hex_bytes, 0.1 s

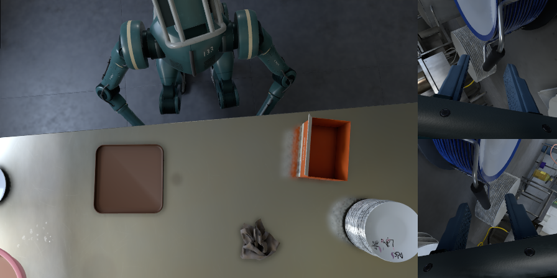R -185 1669 80, 61 46 -65, 65 -76 7, 44. L 90 1673 94, -47 45 -75, 64 77 6, 44. Base. Camera 2000, -2 99 13, 100 2 0

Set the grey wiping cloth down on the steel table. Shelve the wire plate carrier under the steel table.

8098747448008008009A181178C74980080080099D800800800
